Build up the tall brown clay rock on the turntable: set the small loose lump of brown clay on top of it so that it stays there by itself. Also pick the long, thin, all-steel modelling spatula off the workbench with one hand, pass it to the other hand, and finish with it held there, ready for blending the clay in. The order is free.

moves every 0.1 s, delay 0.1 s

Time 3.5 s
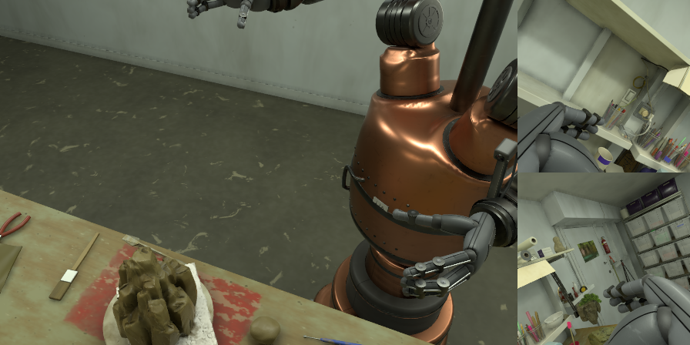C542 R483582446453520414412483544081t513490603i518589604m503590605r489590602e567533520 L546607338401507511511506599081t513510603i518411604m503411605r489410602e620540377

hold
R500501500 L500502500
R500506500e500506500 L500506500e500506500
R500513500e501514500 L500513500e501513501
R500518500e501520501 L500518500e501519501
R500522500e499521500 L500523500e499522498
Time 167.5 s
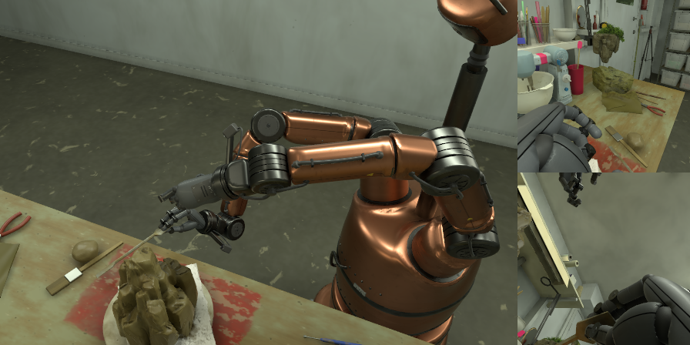C542 R444714435421494439499401511000t513536604i518546605m505545605r492536547e507687502 L463654410458564564583500555026t514487590i513434591m505463562r492466555e581628399

R501517499
R500513500
R500510501
R500508501
R500506500
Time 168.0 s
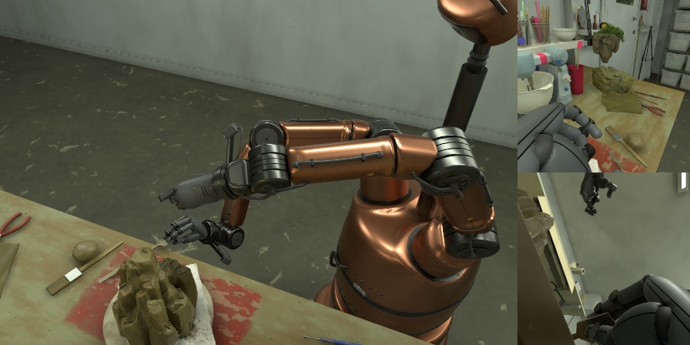C542 R444722434421493439503400507000t513536604i518546605m505545605r492536547e506693501 L463654410458564564583500555026t514487590i513434591m505463562r492466555e581628399

R500504500t504527485i497482491
R500502500
hold
hold
Ri495484492
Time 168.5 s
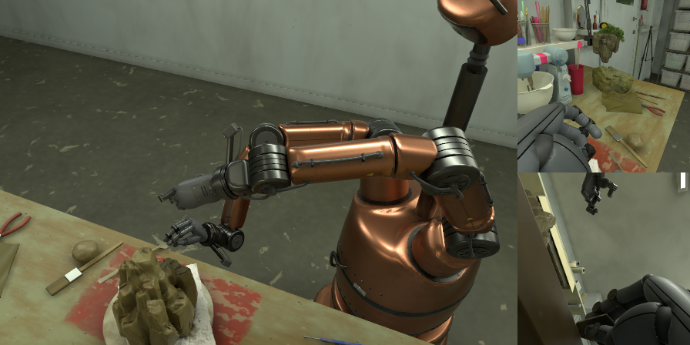C542 R444724434421493439503400507000t513535604i521545605m505546605r492536547e506694501 L463654410458564564583500555026t514487590i513434591m505463562r492466555e581628399

hold
hold
hold
hold
Rt502519491i496490495m499491495
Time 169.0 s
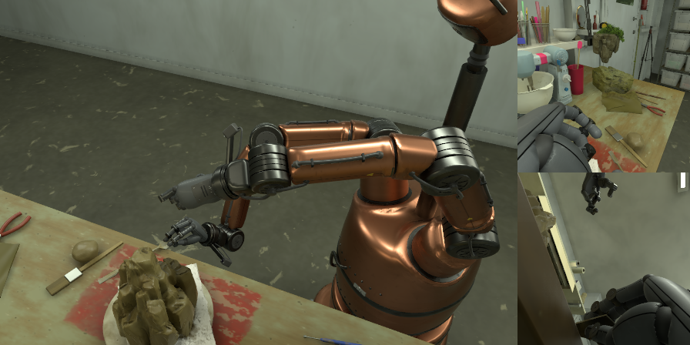C542 R444724434421493439503400507000t513535604i522544605m506546605r492536547e506694501 L463654410458564564583500555026t514487590i513434591m505463562r492466555e581628399

Rt500505498i499498499m500498499
Rt500499500i500502500m500501500
Rt500497500i501504500m500503500
Rt500494500i501507500m500506500r500500501
Rt500480500i500517500m500520499r500499504
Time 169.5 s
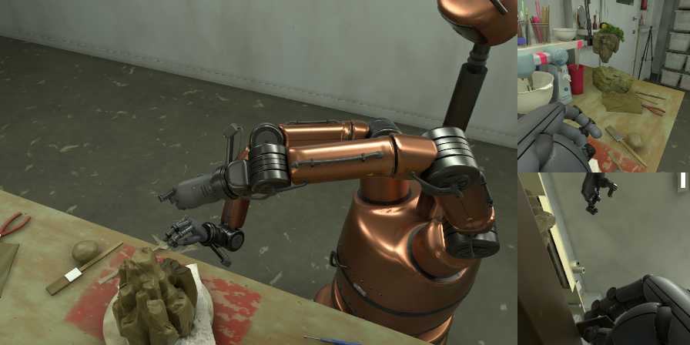C542 R444724434421493439503400507003t512532604i523546605m506548606r492536547e506694501 L463654410458564564583500555026t514487590i513434591m505463562r492466555e581628399

Rt501470500i500524501m500525500r500498505
Rt501466500i500533501m500531500r500498506
R499500500t501475499i499526500m500526500r500499505
Rt500484498i497516499
Ri497508498r500500502
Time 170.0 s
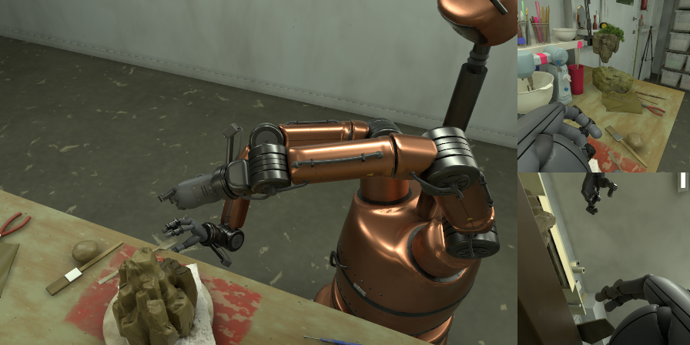C542 R444724434421493439503400507077t513495605i523583606m506585606r492534554e506695500 L463654410458564564583500555026t514487590i513434591m505463562r492466555e581628399

hold
hold
Rt500499500
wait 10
R502499501
R504499503
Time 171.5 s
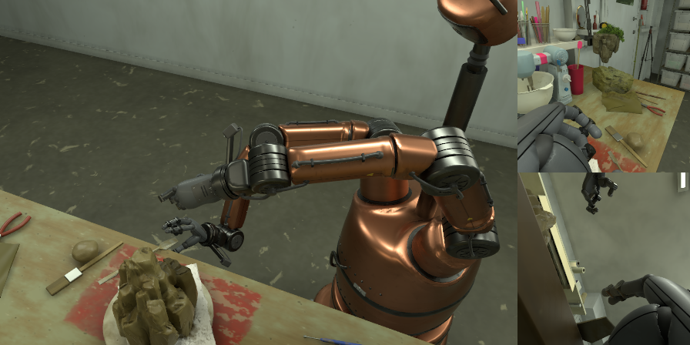C542 R444724434421493439503400507081t513490603i520589604m506590605r492534555e506694501 L463654410458564564583500555026t514487590i513434591m505463562r492466555e581628399

R507499506 L502499499
R511500509 L505499496500499501500
R515500511 L509499491
R518500513 L512498487501498501500
R517498516499500499500e502494520 L514498485502498501500
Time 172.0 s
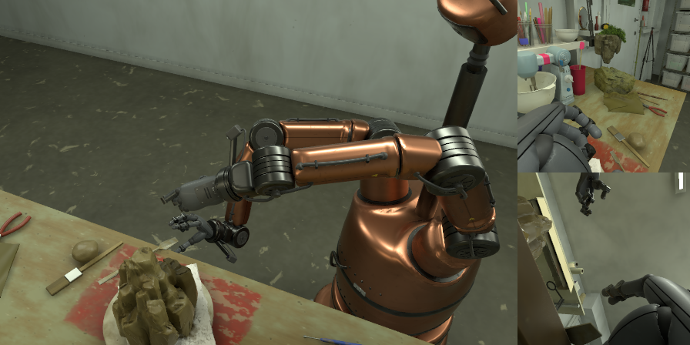C542 R450724439421493439503400507081t513490603i520589604m506590605r492534555e506691505 L465654408456564563583501556026t514487590i513434591m505463562r492466555e584626397

R509495520496501494500e503496527 L515498483502498502500
R501491523493502489500 L516498480502497502500
R495488521492501487500 L516499477502497501500
R491484518492501487500 L516499475502497502500
R487481516493502486500 L515500473502497502500
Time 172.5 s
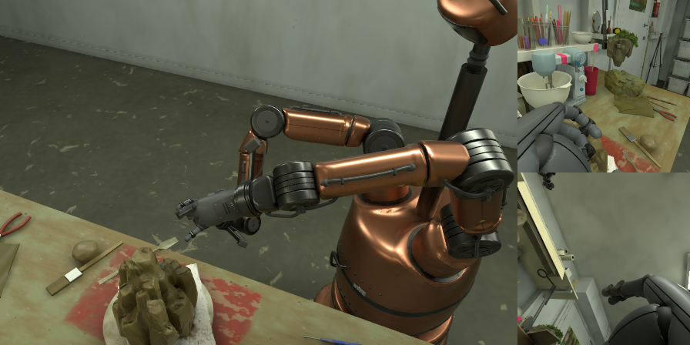C542 R451720450419500441487402517081t513490603i520589604m506590605r492534555e509685517 L473653397451560563580501561026t514487590i513434591m505463562r492466555e594625392

R483479514493502486500 L513501471503497502500
R481478511492502487500 L512503467503496502500
R480480507492502487500 L511506463503496502500
R481483502493502486500e506480500 L509510462503496502500
R481486499493502486500e505482497 L507513461502496503500
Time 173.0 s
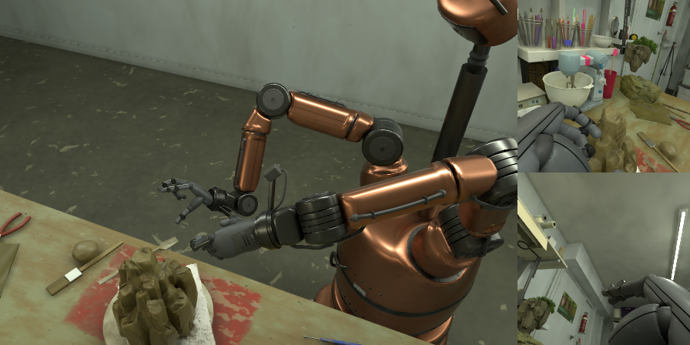C542 R442710455419513443464412531081t513490603i520589604m506590605r492534555e513673522 L480655379444554563575501566026t514487590i513434591m505463562r492466555e599626385

R481489495492502487500 L504515465502497503500
R480491493492503487500 L501516469503497502500
R477493491493503486500 L498517475503496502500
R476493490493502486500 L496518482502496502500
R476494490492502487500 L494520487502496502500
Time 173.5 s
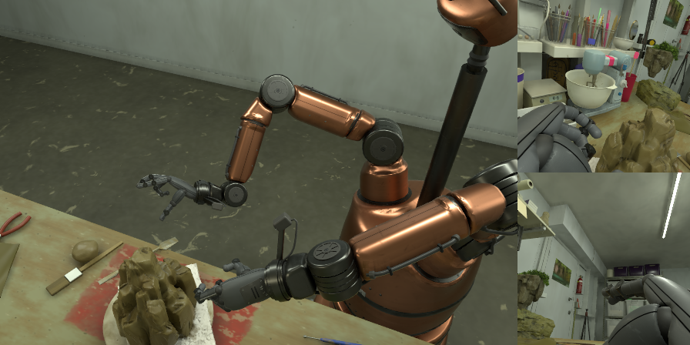C542 R430705452421526444445429544081t513490603i520589604m506590605r492534555e513669519 L481663363438549561570501571026t514487590i513434591m505463562r492466555e598631378

R475495490492502487500 L492521489502497502500
R474496489493502486500 L491523491503497502500
R475497489493502486500 L490522492502497502500
R477499489493502487500 L491520493502497502500
R478501489492502487500 L491518494
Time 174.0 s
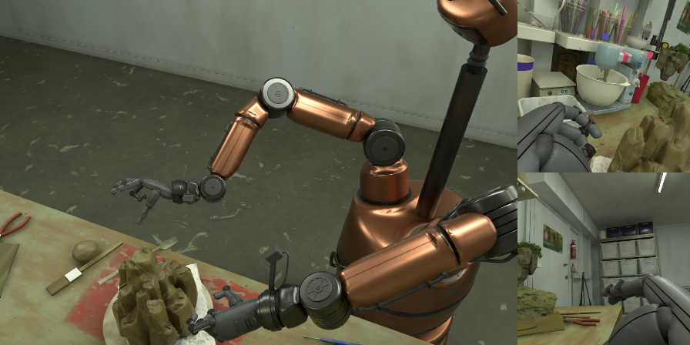C542 R417704446427537443432452556081t513490603i520589604m506590605r492534555e512669511 L476675357433544559566501575026t514487590i513434591m505463562r492466555e594638369

R479503487492502486500 L492516496501499501500
R480505486493502486500 L494512498501499501500
R481508486493502487500
R481510485493503487500 L500501500
R482512484493503486500
